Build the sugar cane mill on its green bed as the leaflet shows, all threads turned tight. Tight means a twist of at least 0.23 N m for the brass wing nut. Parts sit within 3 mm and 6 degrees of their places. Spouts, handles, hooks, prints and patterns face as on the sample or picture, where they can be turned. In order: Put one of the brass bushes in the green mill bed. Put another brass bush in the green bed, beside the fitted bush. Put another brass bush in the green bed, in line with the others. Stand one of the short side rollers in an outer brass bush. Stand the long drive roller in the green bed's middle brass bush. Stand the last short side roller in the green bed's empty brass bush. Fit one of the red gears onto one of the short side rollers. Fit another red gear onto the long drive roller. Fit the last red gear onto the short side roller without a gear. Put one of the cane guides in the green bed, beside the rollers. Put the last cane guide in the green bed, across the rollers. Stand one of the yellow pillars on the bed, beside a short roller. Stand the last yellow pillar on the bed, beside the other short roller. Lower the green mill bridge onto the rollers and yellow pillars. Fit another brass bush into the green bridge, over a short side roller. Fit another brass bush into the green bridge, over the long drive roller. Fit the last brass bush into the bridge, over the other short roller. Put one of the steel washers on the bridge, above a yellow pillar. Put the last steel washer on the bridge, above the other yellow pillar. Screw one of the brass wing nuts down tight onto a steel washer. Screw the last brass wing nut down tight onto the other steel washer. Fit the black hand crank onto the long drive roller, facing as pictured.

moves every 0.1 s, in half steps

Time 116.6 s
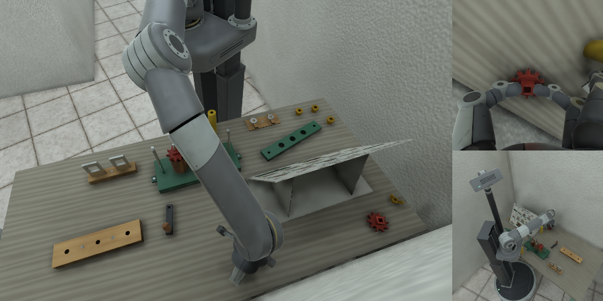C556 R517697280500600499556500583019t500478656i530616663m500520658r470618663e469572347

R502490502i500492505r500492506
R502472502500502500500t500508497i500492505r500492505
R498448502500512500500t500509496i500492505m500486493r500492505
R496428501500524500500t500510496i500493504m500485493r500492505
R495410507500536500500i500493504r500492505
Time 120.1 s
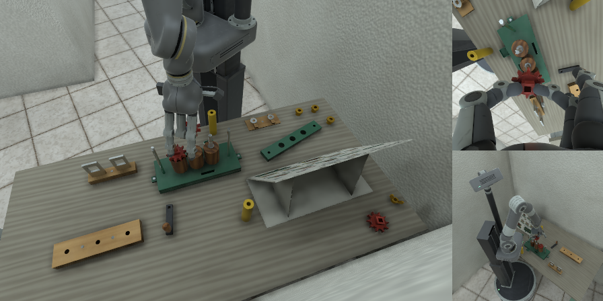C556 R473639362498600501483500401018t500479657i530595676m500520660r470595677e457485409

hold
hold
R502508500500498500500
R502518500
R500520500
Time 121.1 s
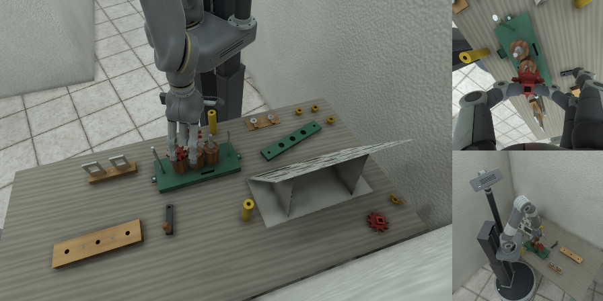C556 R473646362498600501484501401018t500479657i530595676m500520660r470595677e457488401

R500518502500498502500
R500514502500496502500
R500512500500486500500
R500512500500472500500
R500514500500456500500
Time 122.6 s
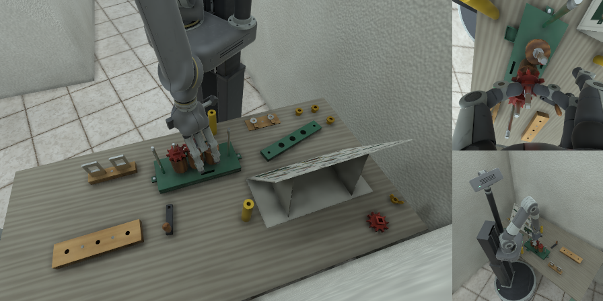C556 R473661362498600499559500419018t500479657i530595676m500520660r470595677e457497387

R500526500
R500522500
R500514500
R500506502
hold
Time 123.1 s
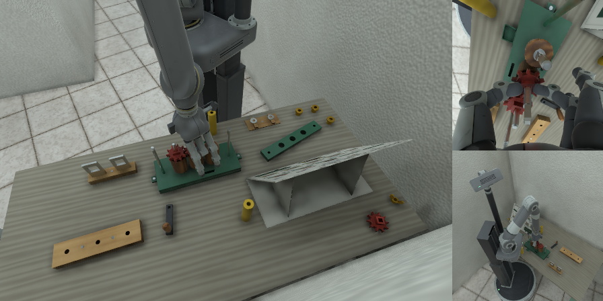C556 R473665362498600499559500419018t500479657i530595676m500520660r470595677e462500382

hold
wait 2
R500500500t500504498m500492496
R500496500t500501500m500499500
R500484500t500498500m500501500e473492513
R500470502t500497500m500502500e461482525
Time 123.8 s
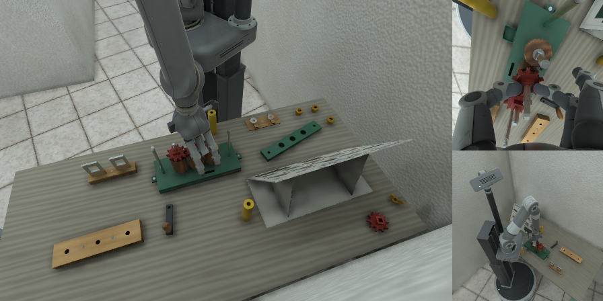C556 R473663362498600499559500419020t500477658i530595676m500521660r470595677e460499383

R498450502t500496500m500504500e457470545
R500436500t500495500i500513493m500505500r500514493e458462561
R500426498i500520489r500519490e464460573
R499422496i500520488r500517490
R495428485i500517488r500512491
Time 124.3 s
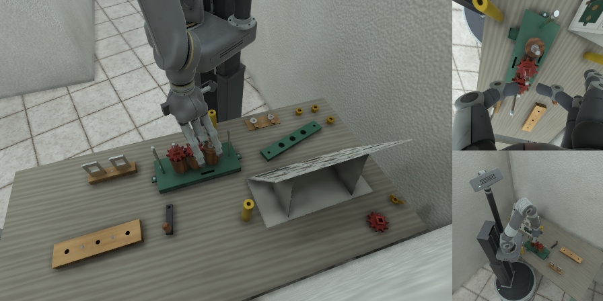C556 R473644361498600498559500419030t500473658i530614665m500526660r470612667e451489401

R489442472i500511492r500509493
R490460468i500507494r500510491
R491474472i500503497r500508493
R495488485i500502498
R499496496
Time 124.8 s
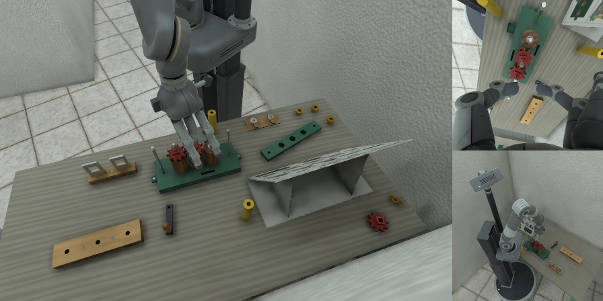C556 R471636355498600499559500419031t500472658i530624658m500526660r470624658e448486408

hold
hold
B500500501
B501500507
B502500517
B504500530
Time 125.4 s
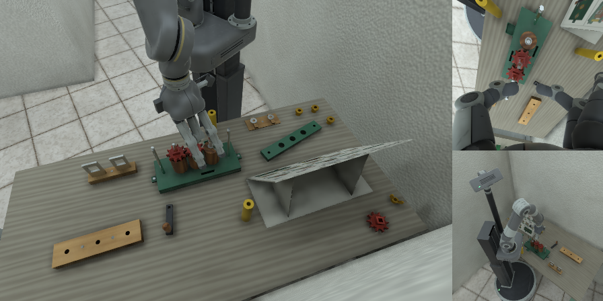C556 R473636354498600499561500420031t500472658i530625657m500526660r470624657e449486407

R502500500 B506500542
B508500554
B509501563
R502500501 B510501570
B511501575
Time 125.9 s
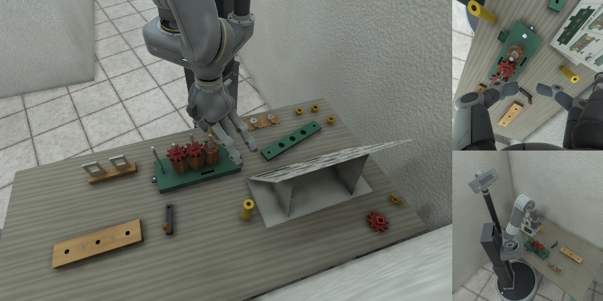C556 R491636353498600498575500434031t500472658i530625657m500526660r470624657e456486399

B512501578
B512501580
R500500500500498500500 B512501580
B512501577
B511501573
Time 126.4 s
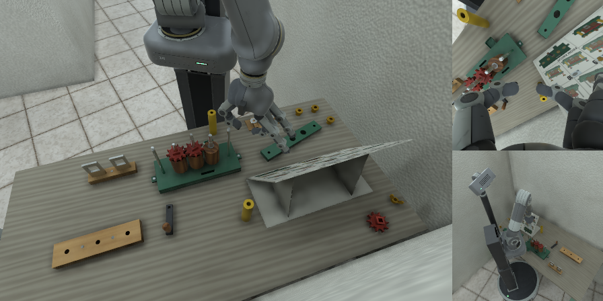C556 R518636357499600498592500461031t500472658i530625657m500526660r470624657e470486391

B510501566
B509501556
B507500545
R499500499 B505500534
B504500522
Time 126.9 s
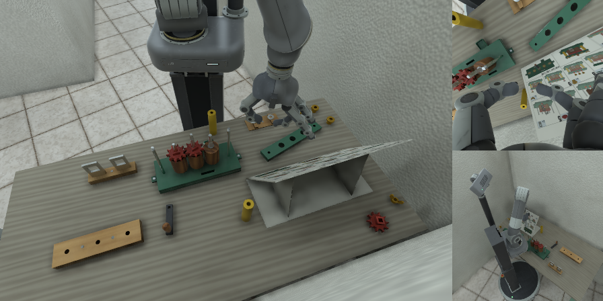C556 R532636363499600498598500478031t500472658i530625657m500526660r470624657e480486388

R499500498500502500500 B502500509
hold
hold
hold
hold
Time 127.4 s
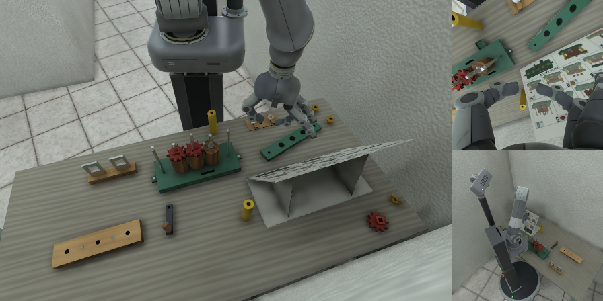C556 R533636364499600498598500478031t500472658i530625657m500526660r470624657e481487388

hold
hold
R505488496
R511474488500498500500
R529464472500494500500
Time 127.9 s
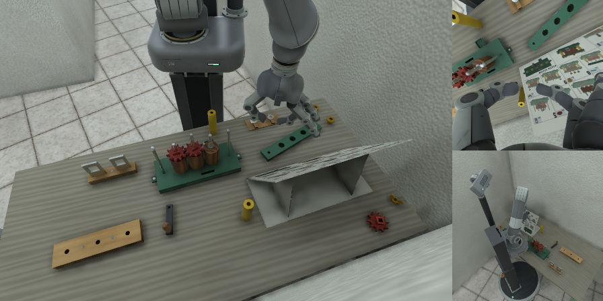C556 R534632361499600498598500479031t500472658i530625657m500526660r470624657e480486389

R548462454500492500500
R564466442503490500500
R573472434502486499500
R575478430500486500500
R575482430500486500500
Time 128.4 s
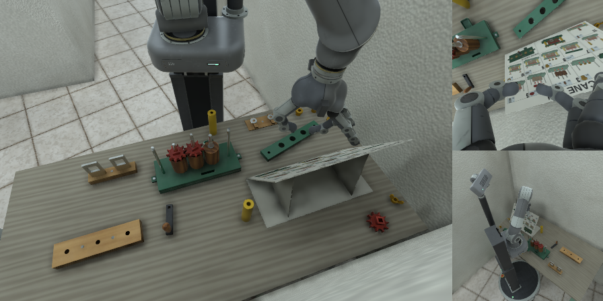C556 R553624344499600499600501491031t500472658i530625657m500526660r470624657e483491379

R578486431500484500500
R577488429499482498500
R577490429499482498500
R577494429499482498500
R577504429499482498500
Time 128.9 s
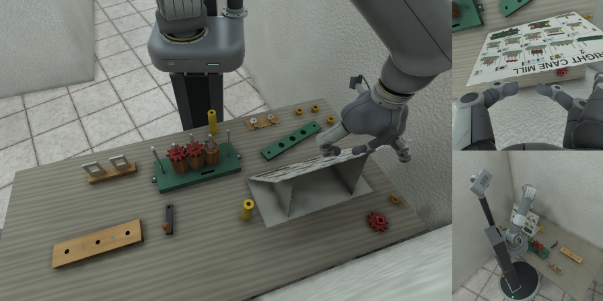C556 R574622325499600499600501508031t500472658i530625657m500526660r470624657e494505364

R577512429499484498500
R573524432500484500500
R569540435499484498500
R561560444499486498500
R548574454499488498500
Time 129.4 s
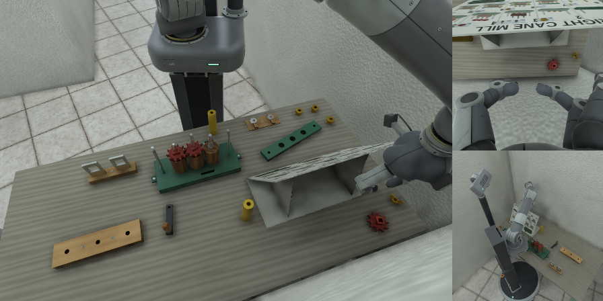C556 R593633308499600501598501522031t500472658i530625657m500526660r470624657e511527353

R533582471499488498500
R519580482498490497500
R508562491
R500540497499498498500
R498518501
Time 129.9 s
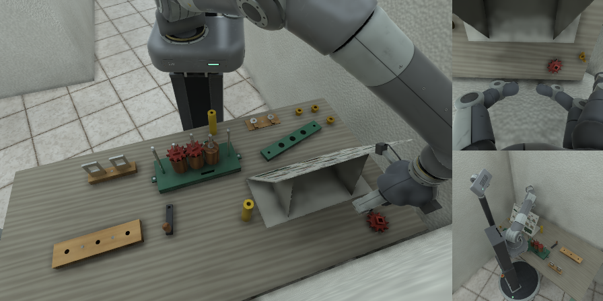C556 R597649304499600501596500528031t500472658i530625657m500526660r470624657e518542350

R501504502
R500500500499500498500
hold
hold
hold
B500500501
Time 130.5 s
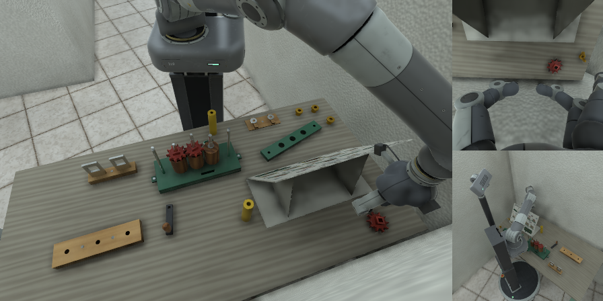C556 R597650304500600500596500528031t500472658i530625657m500526660r470624657e518542349

R497498500e493502495 B501500502
R496498501 B501500504
R493500498500502500500 B502500507
R492500499 B503500509
R489500499500502500500 B504500511
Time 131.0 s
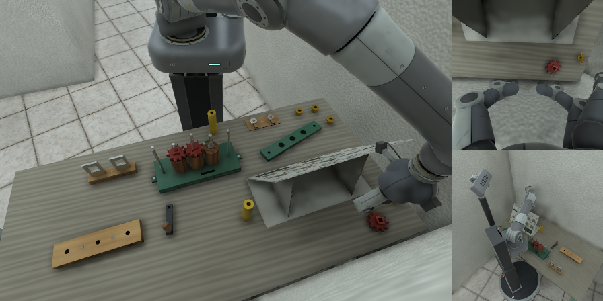C556 R598650306500600500596500529031t500472658i530625657m500526660r470624657e518541349

R485500494500504500500 B504500513
R481500492500504500500 B504500514
R477500489500504500500 B505500516
R473500487500506500500 B506500517
R471500486500506500500 B507500519
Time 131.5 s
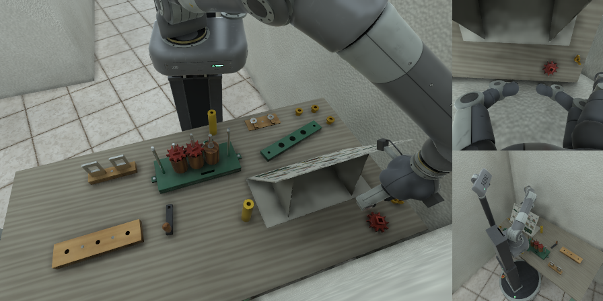C556 R600650307500600500595500530031t500472658i530625657m500526660r470624657e520539347

R468500485500506500500 B507500520
R467498483500506500500 B507500521
R464498480501508502500 B507500522
R460500477501508502500 B507500523
R461500477500508500500 B508500523
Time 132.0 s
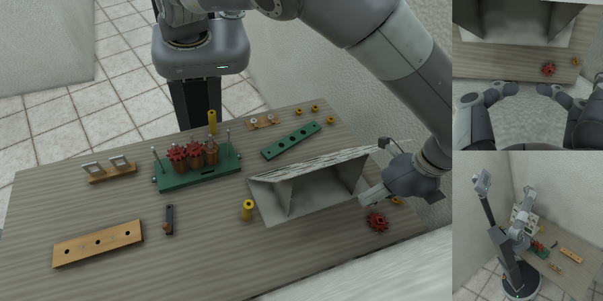C556 R601650309500600500595500532031t500472658i530625657m500526660r470624657e521536345

R459500477500508500500 B508500524
R457498475500510500500 B508500524
R456500476500510500500 B508500524
R456500475500508500500 B508500523
R456500472500508500500 B508500523
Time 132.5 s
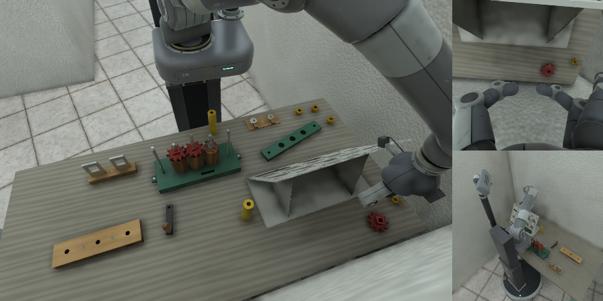C556 R602650310500600500595500532031t500472658i530625657m500526660r470624657e522532343

R457500473500510500500 B508500522
R458500474500510500500 B507500522
R460500475500508500500e471492486 B507500521
R461498477500508500500e471494486 B507500519
R461500474501508502500 B506500518
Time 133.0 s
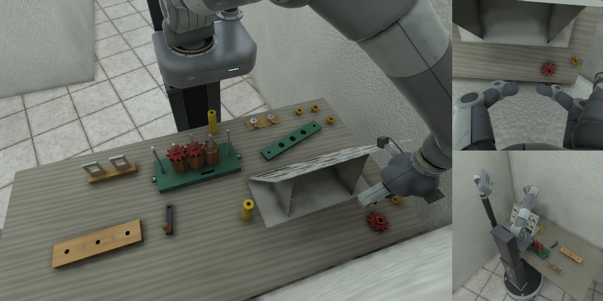C556 R601650309500600500595500532031t500472658i530625657m500526660r470624657e522529340

R463500475501508502500 B505500517
R468500481500508500500 B505500515
R470500480500506500500 B505500513
R472498477500506500500 B504500511
R475500480500506500500 B503500510
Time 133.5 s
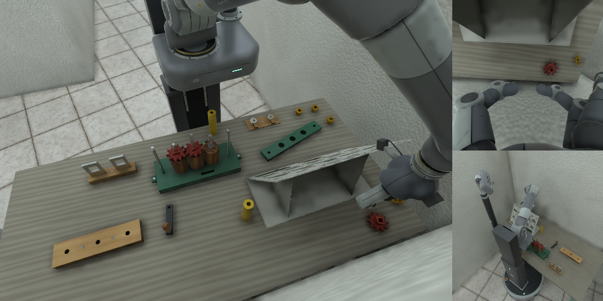C556 R600650307500600500595500530031t500472658i530625657m500526660r470624657e523527338

R479500485500504500500 B503500508
R482500488500504500500 B502500505
R486500487 B501500503
R489500489500502500500
R492498492500502500500
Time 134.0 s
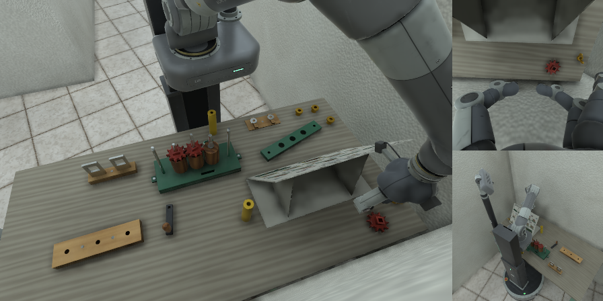C556 R598650306500600500596500529031t500472658i530625657m500526660r470624657e522526337

R494500493
hold
hold
hold
R511500501500496500500
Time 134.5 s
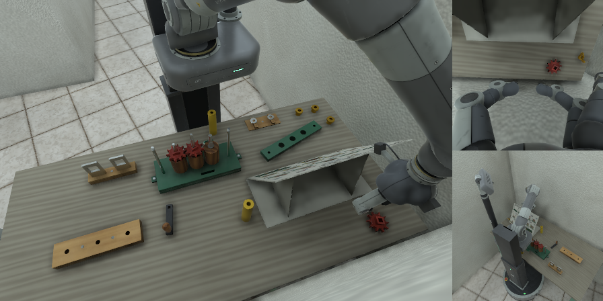C556 R598650305500600500596500529031t500472658i530625657m500526660r470624657e521526337

R526500503500490500500
R548500508500482500500
R565502511500472500500
R574506511500460500500
R574514511500454500500
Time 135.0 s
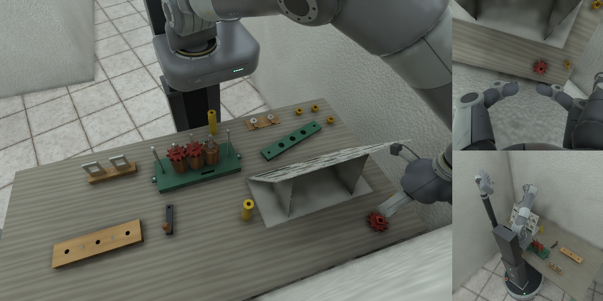C556 R613651307500600501584500554031t500472658i530625657m500526660r470624657e530534337

R565534509500450500500
R554556508499444498500
R538572504498442499500
R528580503498442499500
R518588503499444498500
